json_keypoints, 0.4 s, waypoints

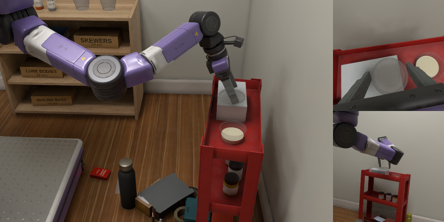R 1014 -6 616, 42 -1 -91, -4 -100 0, 88. Camera 853 -1077 1256, -5 83 -56, 100 6 -1
{"arm": {"points": [963.5, -4.2, 724.4, 1016.2, 47.9, 615.7, 1011.8, -59.8, 615.4]}}

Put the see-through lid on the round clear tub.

{"arm": {"points": [963.2, -87.3, 723.6, 1020.6, -43.3, 614.6, 1005.7, -146.3, 614.8]}}
